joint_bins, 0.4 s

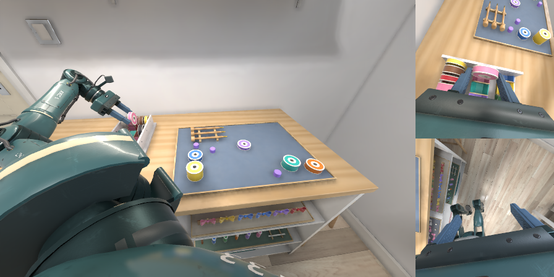R joints -15 136 41 94 -44 102 -148, 379 -295 1107, 0 0 -100, 0 -100 0, 110. L joints 107 118 -85 63 -63 102 98, 183 687 899, 55 -39 -74, -57 -82 0, 56. Torso joints 245. Base. Head 49 37. Camera 87 65 1187, 53 60 -60, 75 -66 0

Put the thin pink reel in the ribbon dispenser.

128 128 128 128 128 128 128 255 130 131 112 130 130 117 123 108 128 128 128 128 128 128
